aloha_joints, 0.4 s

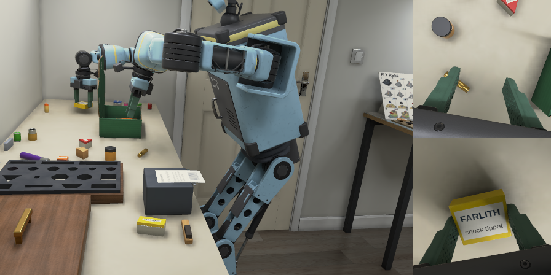R joints 101 42 -86 49 86 -83 133, 620 -443 42, 0 1 -100, -81 58 0, 61. L joints 119 34 -97 121 78 -84 88, 444 109 138, 26 0 -96, 0 -100 0, 56. Torso joints 448. Base. Camera 530 1358 434, -27 -92 -28, -96 25 9
[2.070, 0.590, -1.689, 2.113, 1.365, -1.465, 1.539, 0.51, 1.771, 0.733, -1.500, 0.861, 1.507, -1.446, 2.316, 0.55, 0.448, 0.000, 0.000, 0.000]

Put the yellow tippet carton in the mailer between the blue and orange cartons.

[2.070, 0.589, -1.689, 2.112, 1.365, -1.465, 1.539, 0.51, 1.886, 0.772, -1.513, 0.933, 1.530, -1.542, 2.163, 0.53, 0.448, 0.000, 0.000, 0.000]
